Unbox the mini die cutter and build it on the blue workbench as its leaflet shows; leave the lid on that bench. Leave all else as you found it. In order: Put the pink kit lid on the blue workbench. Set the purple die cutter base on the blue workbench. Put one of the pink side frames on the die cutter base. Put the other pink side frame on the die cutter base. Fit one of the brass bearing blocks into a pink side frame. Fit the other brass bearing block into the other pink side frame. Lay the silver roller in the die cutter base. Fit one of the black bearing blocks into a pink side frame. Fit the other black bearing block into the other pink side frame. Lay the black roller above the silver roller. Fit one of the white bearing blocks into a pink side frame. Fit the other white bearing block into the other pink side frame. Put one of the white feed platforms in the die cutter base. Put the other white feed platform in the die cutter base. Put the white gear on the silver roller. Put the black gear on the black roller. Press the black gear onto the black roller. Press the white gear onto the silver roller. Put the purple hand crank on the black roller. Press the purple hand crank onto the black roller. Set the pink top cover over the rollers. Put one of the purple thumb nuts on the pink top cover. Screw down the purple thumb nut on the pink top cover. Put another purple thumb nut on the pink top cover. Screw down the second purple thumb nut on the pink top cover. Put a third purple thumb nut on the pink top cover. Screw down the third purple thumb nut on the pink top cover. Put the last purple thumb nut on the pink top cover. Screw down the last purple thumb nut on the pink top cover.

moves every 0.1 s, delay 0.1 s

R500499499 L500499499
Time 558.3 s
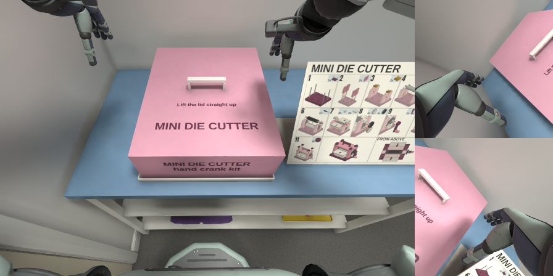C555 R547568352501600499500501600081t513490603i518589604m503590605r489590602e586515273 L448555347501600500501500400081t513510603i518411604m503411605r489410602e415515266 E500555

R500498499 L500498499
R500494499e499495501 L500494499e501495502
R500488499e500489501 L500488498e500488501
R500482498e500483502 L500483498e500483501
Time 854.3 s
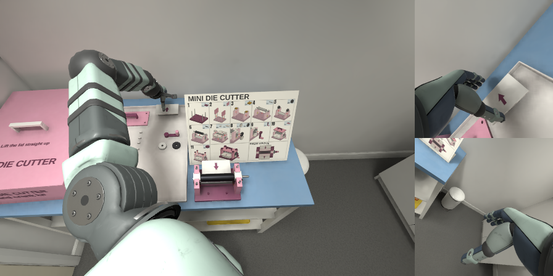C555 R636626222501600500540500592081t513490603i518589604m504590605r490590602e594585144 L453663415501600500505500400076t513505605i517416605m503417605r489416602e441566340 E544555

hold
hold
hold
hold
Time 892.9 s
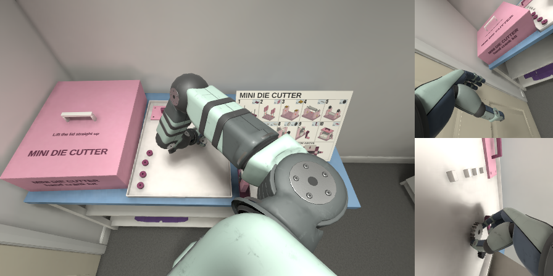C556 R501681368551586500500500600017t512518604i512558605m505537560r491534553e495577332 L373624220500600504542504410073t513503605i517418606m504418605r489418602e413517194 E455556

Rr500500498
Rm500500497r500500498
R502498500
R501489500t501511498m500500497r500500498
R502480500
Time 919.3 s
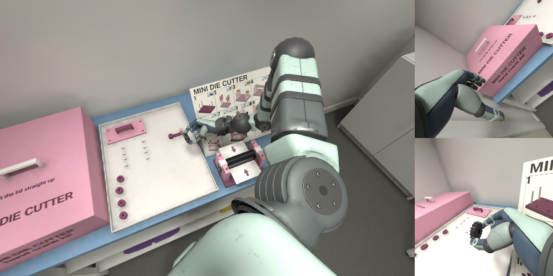C556 R488646348428550452444500583017t514519605i513559605m506537553r491536547e551564345 L373624220500600504542503410073t513503605i517418606m504418605r489418602e413518194 E455556

B493489493
R502499499 B486477486
B479466479
B473456473
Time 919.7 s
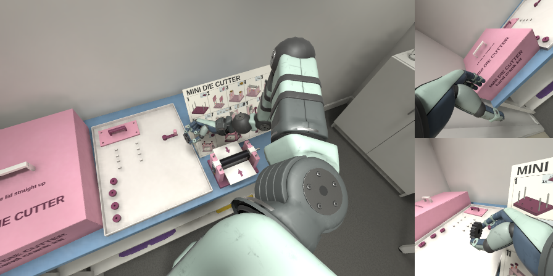C556 R489646348428550452444500583017t514519605i513559605m506537553r491536547e555564346 L374625221501600504542503410073t513503605i517418606m504418605r489418602e416517195 E455556

B470450469
B468448468
B468449468
B470453470
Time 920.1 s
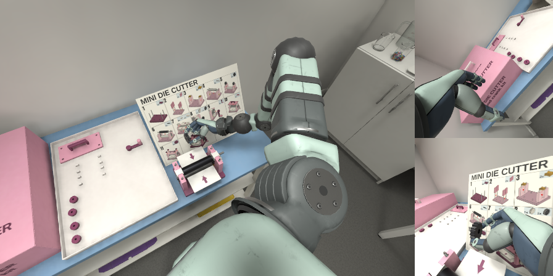C557 R487646347428550451444500583017t514519605i513559605m506537553r491536547e551564344 L373623220500600504542503410073t513503605i517418606m504418605r489418602e412518193 E455556

B475460474
B480468480
B487478487
B494491494
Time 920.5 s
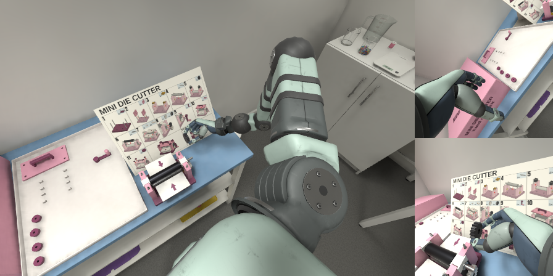C556 R486646347428549452444500583017t514519605i513559605m506537553r491536547e549564345 L372623220500600504542504410073t513503605i517418606m504418605r489418602e410518193 E455556

hold
hold
hold
hold
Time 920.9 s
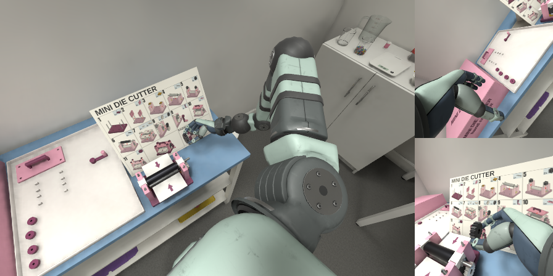C556 R488646348428550452444500583017t514519605i513559605m506537553r491536547e553564346 L373625221501600504543503410073t513503605i517418606m504418605r489418602e414518194 E455556

hold
hold
hold
hold
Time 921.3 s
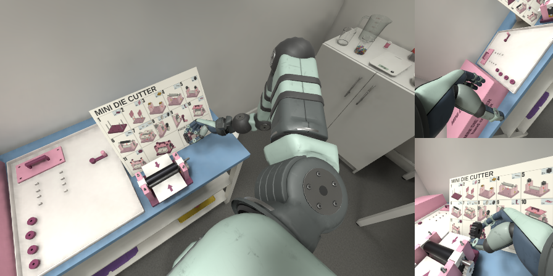C556 R487646348428550452444500583017t514519605i513559605m506537553r491536547e551564345 L373623220500600504542504410073t513503605i517418606m504418605r489418602e412518194 E455556

hold
R505506497
R511515496
R516524494
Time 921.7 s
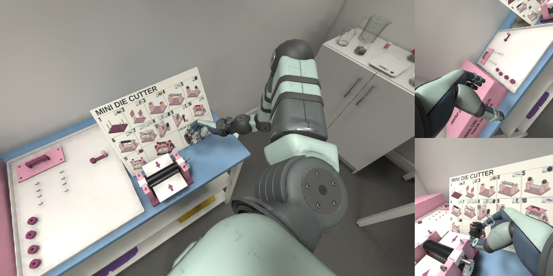C556 R490649347428550452444500583017t514519605i513559605m506537553r491536547e553567345 L373624220500600504542503410073t513503605i517418606m504418605r489418602e413518194 E455556

R519530493
R519532492t500512497
R516530491e515531494
R505519490
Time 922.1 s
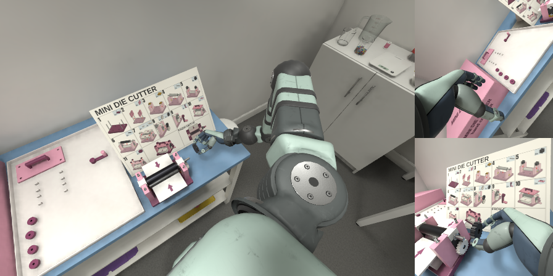C556 R497663344428550451444500583017t513519604i513559605m506537553r491536547e557580344 L373624220500600504542503410073t513503605i517418606m504418605r489418602e413518194 E455556

R496508490
R493502493
hold
hold
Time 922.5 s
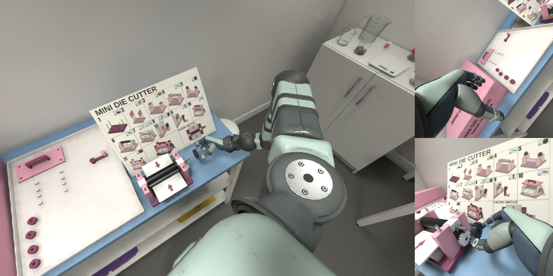C556 R495665341428550451444500583017t513519604i513559605m506537553r491536547e557583344 L373624220500600504542503410073t513503605i517418606m504418605r489418602e413518194 E455556

hold
hold
hold
R499499498
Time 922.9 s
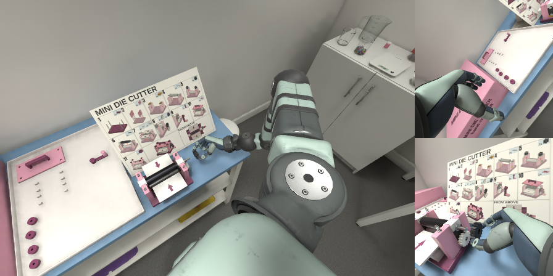C556 R495665341428550451444500583017t513519604i513559605m506537553r491536547e556583344 L373624220500600504542503410073t513503605i517418606m504418605r489418602e412518194 E455556

R497499497
R496500497
R496500497501500499500
R496500496
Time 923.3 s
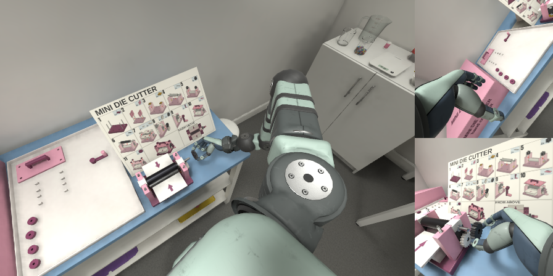C556 R494665340428550452444500583017t513519604i513559605m506537553r491536547e555582344 L373624220500600504542503410073t513503605i517418606m504418605r489418602e412518194 E455556

R496500496
R496500496
R496500497500501499500
R495500497
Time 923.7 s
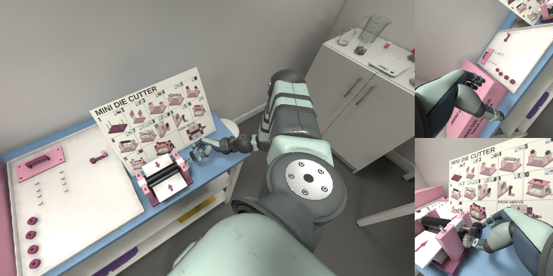C556 R492666339429551452445501583017t513519604i513559605m506537553r491536547e554582344 L373624220500600504542503410073t513503605i517418606m504418605r489418602e412518194 E455556

R495499496
R496499496
R497499496
R496500496
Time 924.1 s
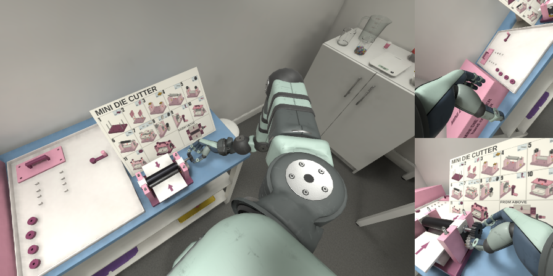C556 R490666338429551452445501583017t513519604i513559605m506537553r491536547e553582345 L373624220500600504542503410073t513503605i517418606m504418605r489418602e413518194 E455556

R496500496
R496499496
R496499496
R496499496
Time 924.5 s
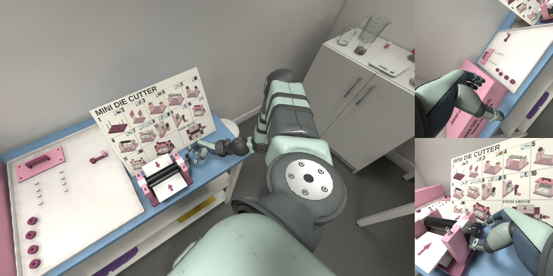C556 R488666336429551452445501583017t513519604i513559605m506537553r491536547e552583345 L373624220500600504542503410073t513503605i517418606m504418605r489418602e412518194 E455556

R496499496
R496499496
R496499496
R497500497
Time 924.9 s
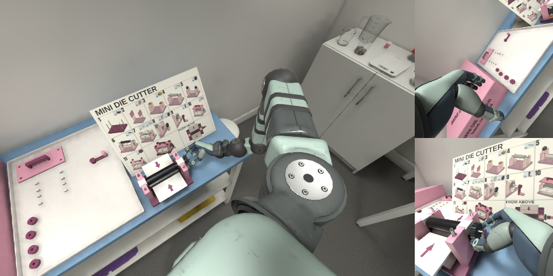C556 R486666335429551452445501583017t513519604i513559605m506537553r491536547e550583345 L373624220500600504542503410073t513503605i517418606m504418605r489418602e412518194 E455556

hold
hold
hold
Rt501506499i501494499
Rt499500500i500499500
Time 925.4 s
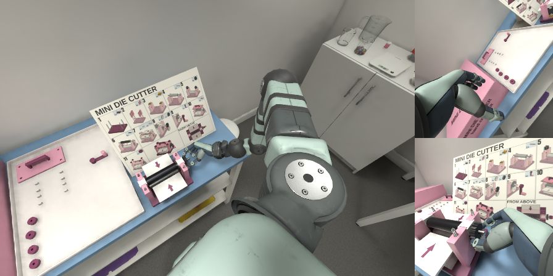C556 R485666335429551452445501583017t513518604i513559605m506537553r491536547e550583345 L373624220500600504542503410073t513503605i517418606m504418605r489418602e412518194 E455556

Rt500499500i500501500
hold
Rt500499500i500501500
Ri500501500
Rt500497500i500504500
Ri500503500
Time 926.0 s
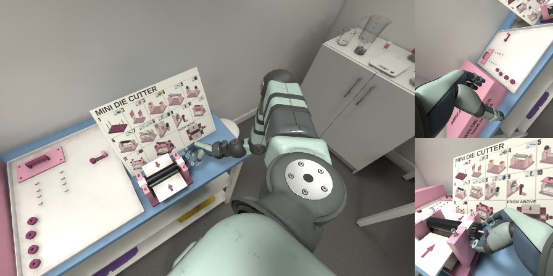C556 R485666335429551452445501583021t512516605i513562606m506537553r491536547e550583345 L373624220500600504542503410073t513503605i517418606m504418605r489418602e413518194 E455556

Rm500500502r500499502
Rm500499505r500498505
R506498502m500500505r500498505
R515496508m500500505r500498505
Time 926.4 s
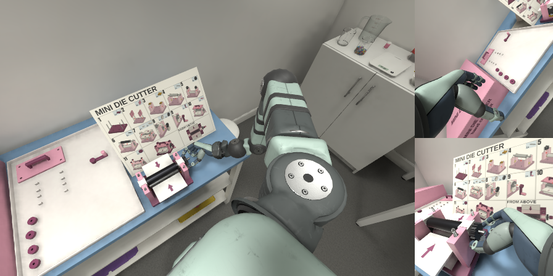C556 R486665335429551452445501583024t512514605i513564606m506537557r491534551e551583345 L373624220500600504542503410073t513503605i517418606m504418605r489418602e413518194 E455556

R521495513m500500505r500499504
R522495514r500500503
R517496510
R508498504r500500501
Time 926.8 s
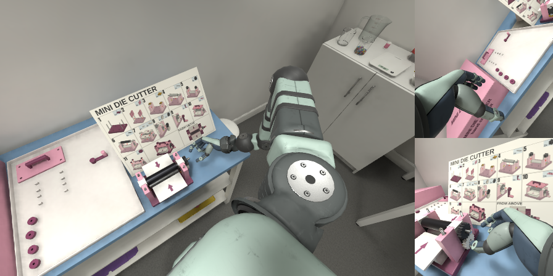C556 R494664341429551452445501583024t512514605i513564606m505537562r491534555e556580344 L373624220500600504542504410073t513503605i517418606m504418605r489418602e412518194 E455556

hold
hold
hold
R501499499 Lt514493501i501494498m500497500
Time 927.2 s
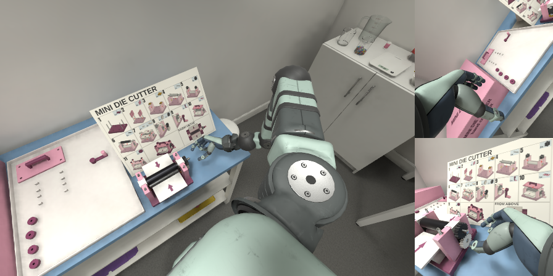C556 R495664341429551452445501583024t512514605i513564606m505537562r491533555e557580344 L373624220500600504542503410073t513503605i517418606m504418605r489418602e413518194 E455556

Lt537472496i502482493m500488499r500493499
Lt548448482i504472486m500471494r499482495
Lt534432466i504469479m500462485r497472489
Lt504434460m500468483r496468481
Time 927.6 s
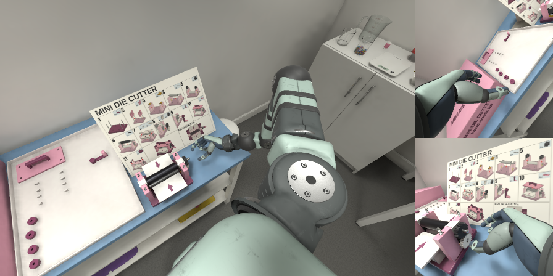C556 R495664341429551452445501583024t512514605i513564606m505537562r491533555e556580344 L373624220500600504542503410055t563458591i521391593m504390600r488400598e412518194 E455556

Lt487455471m500485490r497478484
Lt482477486i501498498m500494494r499493494
Lt493496500i498506507m500504503r500502501
Lt495510508i493531521m499532516r501520513
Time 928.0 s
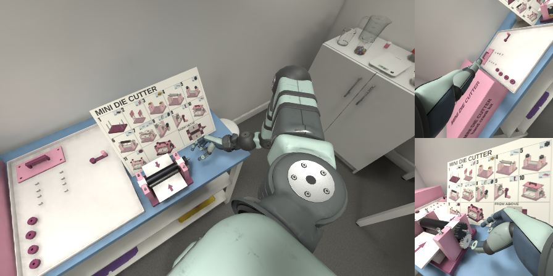C556 R495664341429551452445501583024t512514605i513564606m505537562r491533555e556580344 L373624220500600504542503410023t550414562i522382585m503375589r486382585e412518194 E455556

Lt491523512i492559523m500573506r503562511
Lt481533508i495567514m502580476r506580481
Lt472538497i499548501m502556461r505562459
Lt479529495
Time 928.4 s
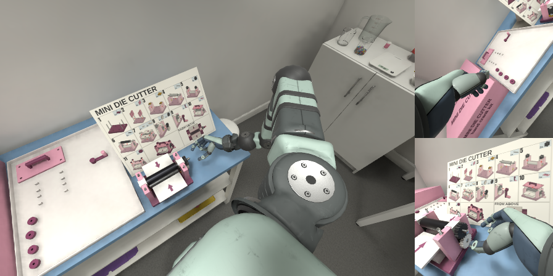C556 R495664341429551452445501583024t512514605i513564606m505537562r491533555e556580344 L373624220500600504542503410000t532445573i514451607m504460578r491462576e412518194 E455556

Li500509498r501504481
Lt495506498i500505498m500501495r500500494
Rt500502500i500498500 L502500500t498502499m500500496
R499500499497500499500t500506500i500494500 L506503506501497497500t499501499i500501500
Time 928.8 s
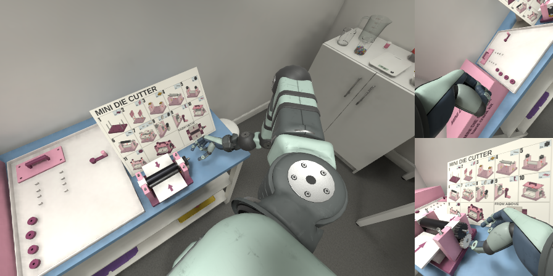C556 R495664341429551452445501583024t512514605i513564606m505537562r491533555e556580344 L373624221500600504543504410000t520462568i515461604m505464564r492466556e412518194 E455556

R497501498493500498500t500509500i500491500 L511507514501494494500t499501499
R495502498490500496500t500510500i500494500 L517511522502491491500
R494503498488500495500t500504500i500494500 L522514527502488488500t499500500
R495502498490500496500t500504500i500496500 L524515530502487487500t499500500
